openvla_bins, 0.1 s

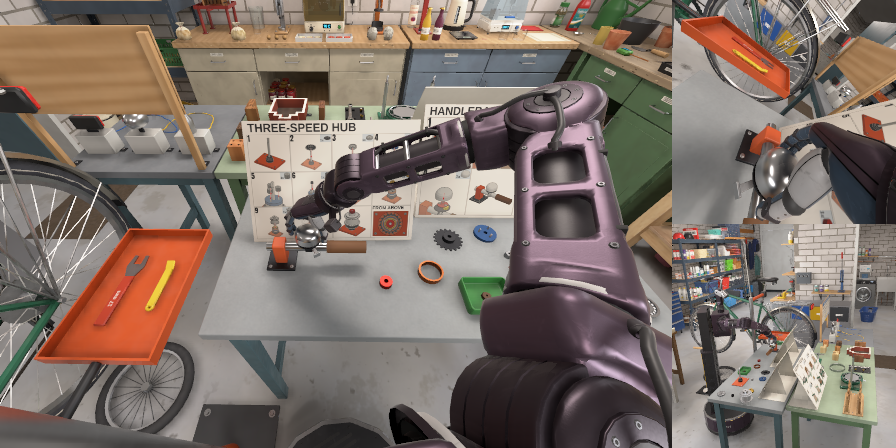R -63 23 593, 1 68 73, -92 -27 26, 66, tips 13 0 105, 20 79 105, 5 79 105, -8 34 55, -18 32 50. Base. Head -27 47. Camera 552, 0 -68 -73

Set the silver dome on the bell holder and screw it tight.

128 128 128 128 113 111 209 128 128 128 128 128 128 128 128 128 128 128 128 128 128 128 128 128 128 128 128
